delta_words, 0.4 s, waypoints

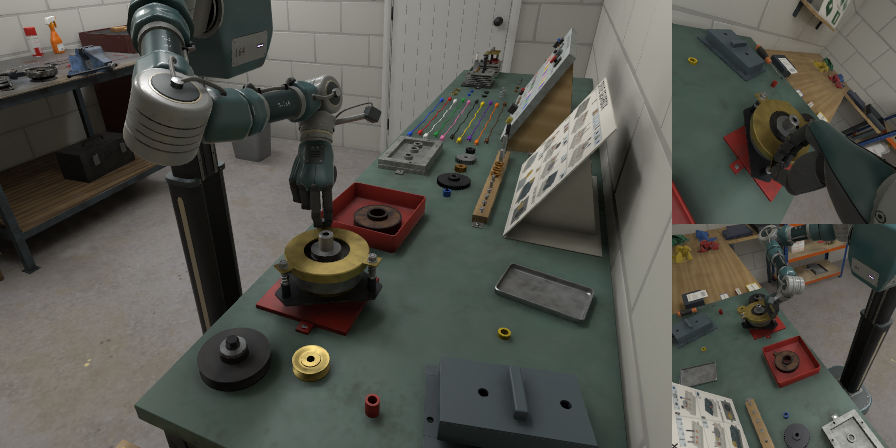R -31 415 729, 1 100 0, -8 0 -100, 7, tips 19 35 124, 23 56 125, 6 60 125, -10 43 56, -22 42 51. Base. Camera 534, -1 51 86, 100 2 0

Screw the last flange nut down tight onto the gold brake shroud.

R left 1 down 2 away 1 tipaway 0 open 20t497491500i500512500m500510500r500497508l501498505 B500500500
